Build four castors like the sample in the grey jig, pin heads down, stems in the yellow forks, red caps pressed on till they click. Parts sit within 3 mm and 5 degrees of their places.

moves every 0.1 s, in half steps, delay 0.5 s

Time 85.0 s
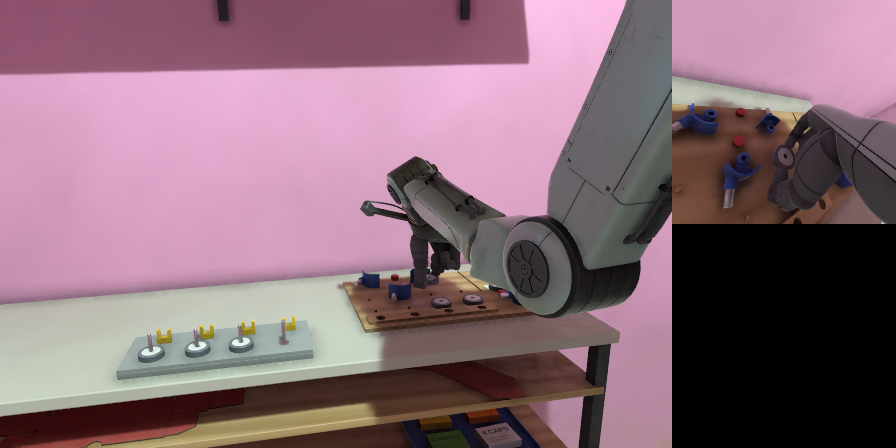C514 R547587469501600502557498582019t522529629i523583630m508552582r487549574e559544359

R419500448499432502500
R421500448499434502500
R420500450499434502500
R420502450499432502500
R419500448499432502500
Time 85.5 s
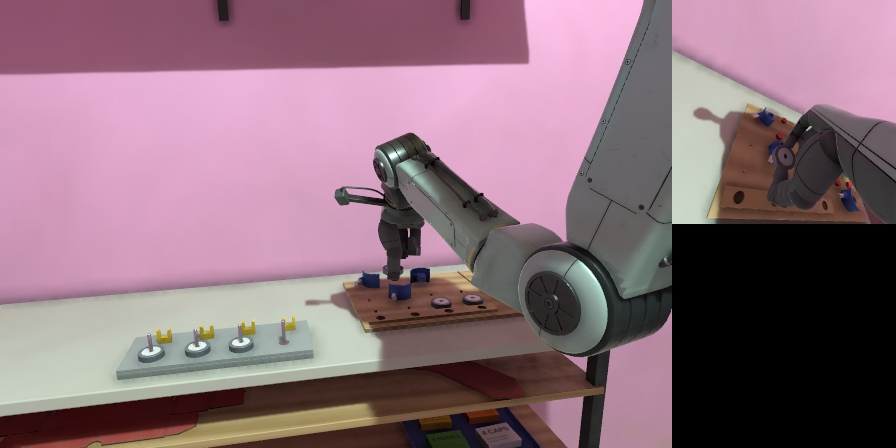C514 R526580455501600502512498599019t522529629i523583630m508552582r487549574e560547349

R415500445498434501500
R413502444498434501500
R415504447499442502500
R424508451499452502500
R440514461498466501500
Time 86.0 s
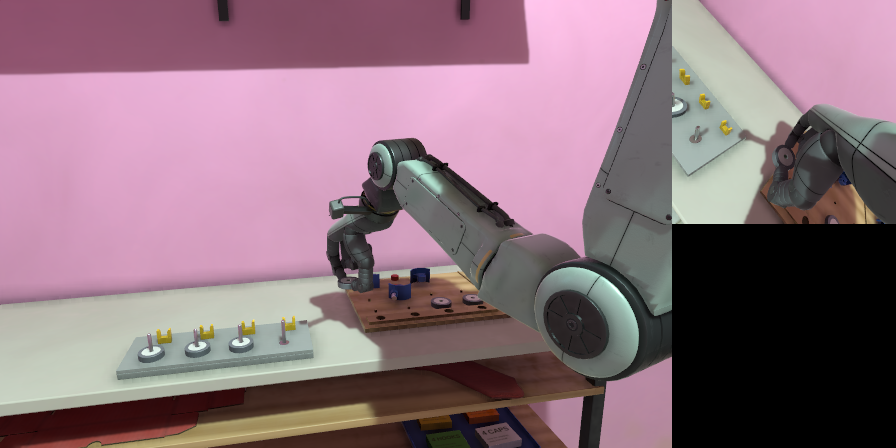C514 R502580439500600502445498584019t522529629i523583630m508552582r487549574e561549343

R458518472498480501500
R477516486
R491512496499498502500
R498508499
R501504498499500502500
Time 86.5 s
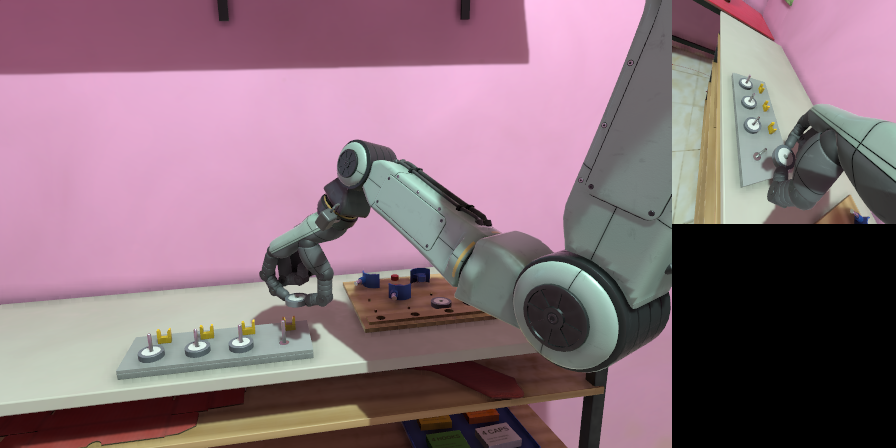C514 R481582426500600501412499548019t522529629i523583630m508552582r487549574e556548346

hold
R500500500
hold
hold
R500508500
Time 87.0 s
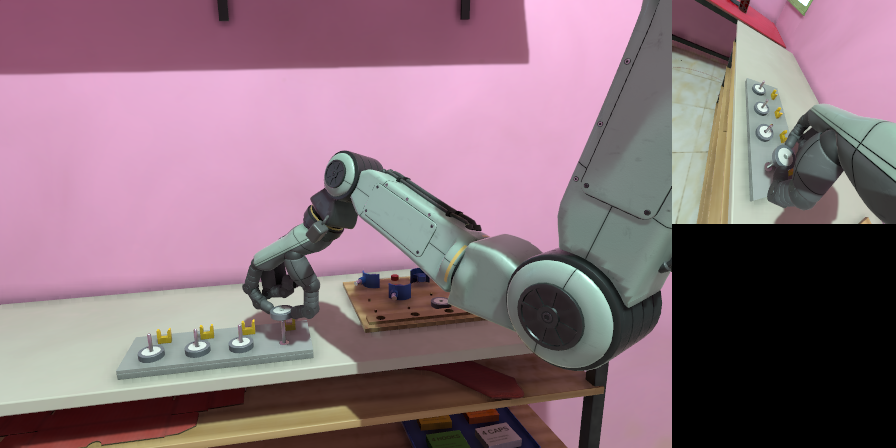C514 R478585424499600501411499545019t522529629i523583630m508552582r487549574e555548345

R500516500
R501524498
R501528498
R500534500
R500538500
R500530500
R500518500
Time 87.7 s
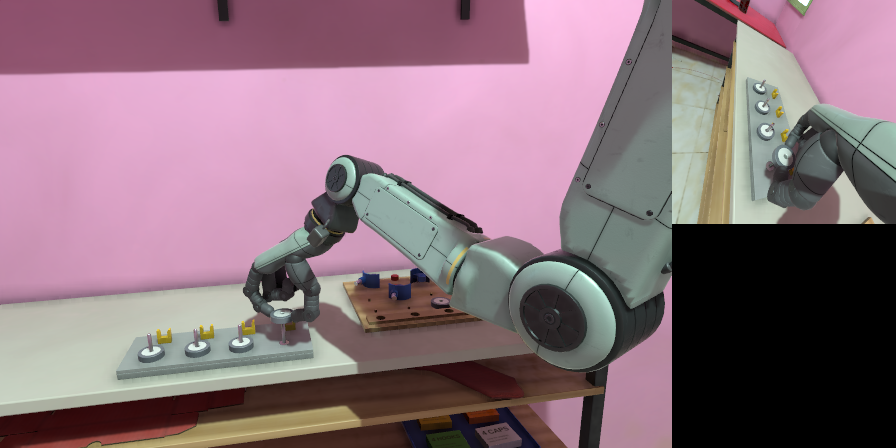C514 R478587424498600500411498545019t522529629i523583630m508552582r487549574e556548345

hold
R500502500
R500500500
hold
hold
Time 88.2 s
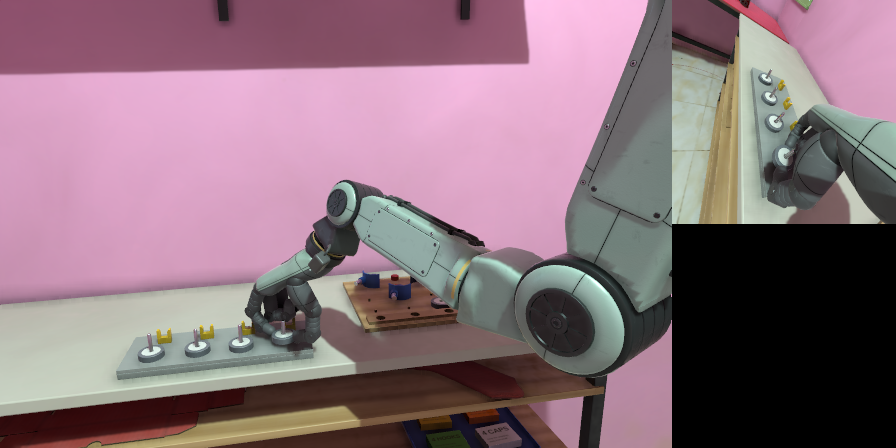C514 R478596424499600500411499545019t522529629i523583630m508552582r487549574e557548344

Rt500501500i500499500
Rt500499500i500501500
hold
Rt500498500i500501500
Ri500501500
Rt500497500i500502500
Rt500498500i500502500m500500501r500500501
R500498500t500499500m500500504r500499503
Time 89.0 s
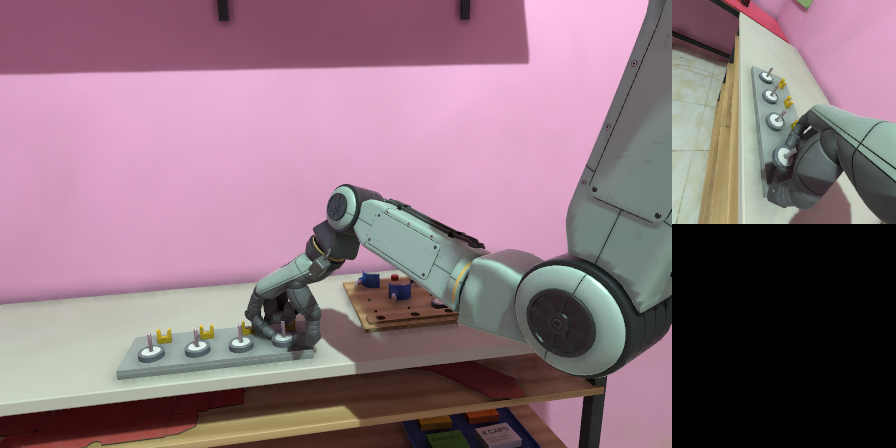C514 R478597424498600500411498545020t522529629i523583631m508552582r487549574e557548344

R500486500m500500505r500499504
R500468500t500501500m500500505r500499504
R500438500r500500503
R501410502m500500502
R512398511
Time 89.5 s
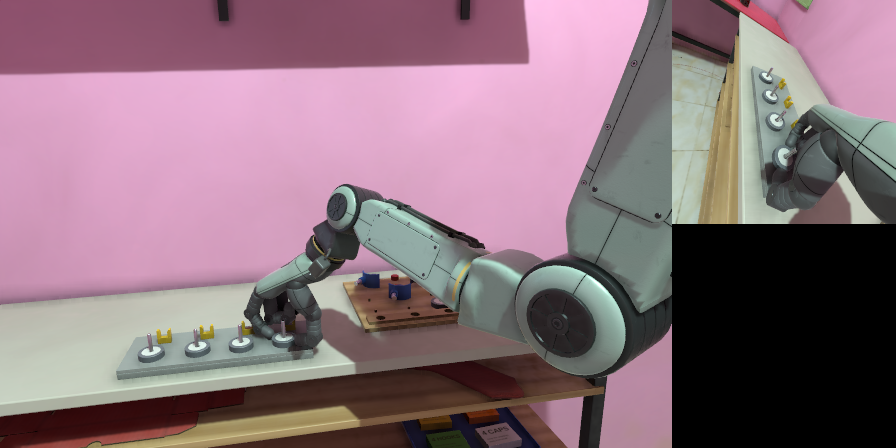C514 R478596424498600500411498545025t522525629i523586631m508552583r487549574e557548344

R522404520m500500501
R530434528
R533468531
R526488526
R515496514
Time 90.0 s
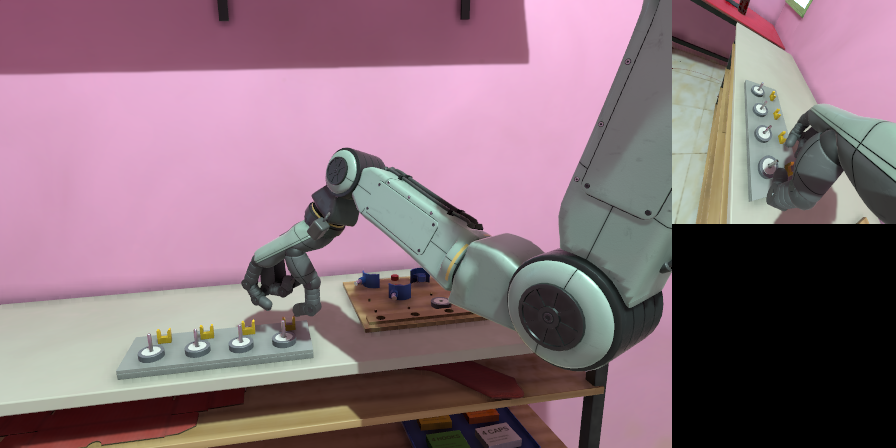C514 R479581424498600501411498545024t522526629i522586631m508552589r487548579e556548345

hold
R502500501
hold
hold
hold
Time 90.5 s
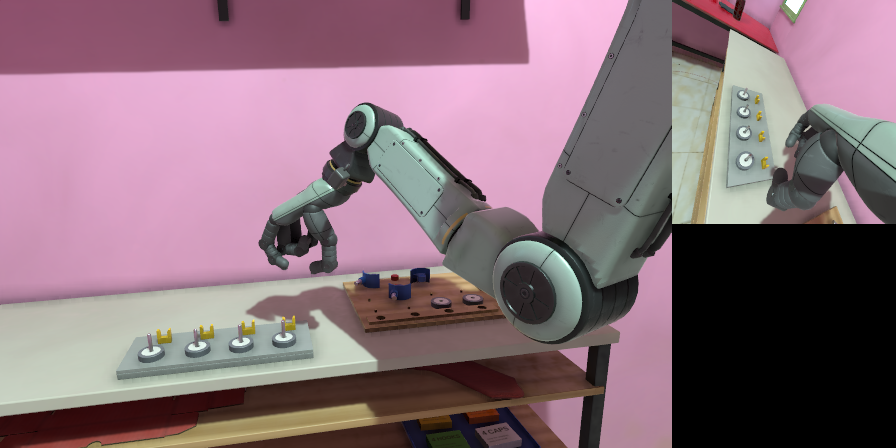C514 R486568431498600501411498545024t522526629i522586631m508552589r487548579e554546352

Rt501498504i499504506
Rt501488515i497516516
Rt502473519i497530517
Rt499466513i499532509
Ri500520502
Rt497488500
Rt497495499i500502500
hold
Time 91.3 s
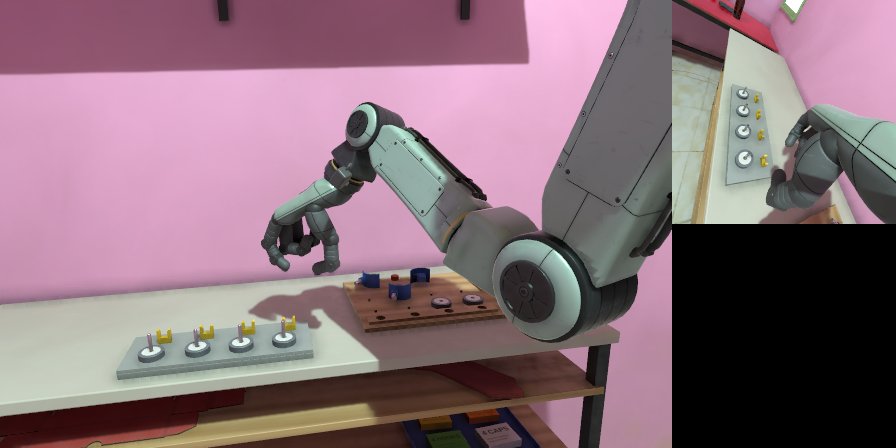C514 R486568431498600500411498545037t523519639i520598643m508552589r487548579e555546353

hold
R501486502t500505501i500496501
R508474508t500509502i500493502
R528470526500504500500t500511501i500491501
R550470546500508500500t500510501i500493500
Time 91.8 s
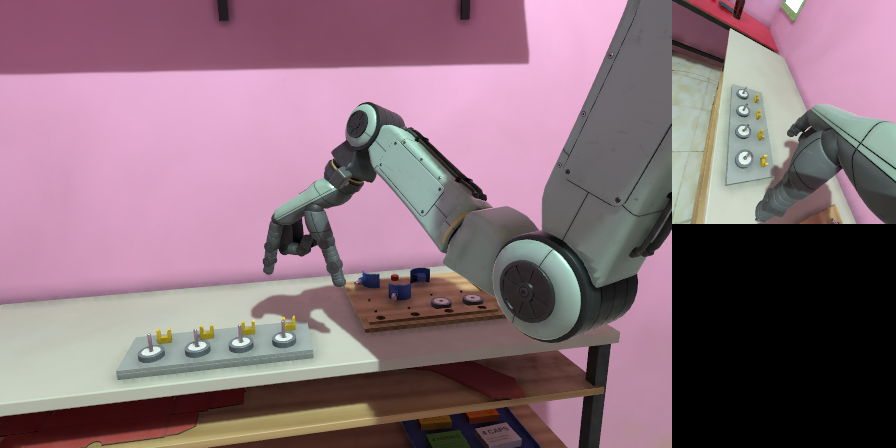C514 R486568431498600500411498545082t520488648i519625648m508552589r487548579e555546353

R570478566500514500500t500507500i500495499
R584488580498522499500t500505499i500497498
R592496584498526499500t500503498i500496499
R591498586501528498500t500505499i500493499
R590500584501530498500t500508500i500491500
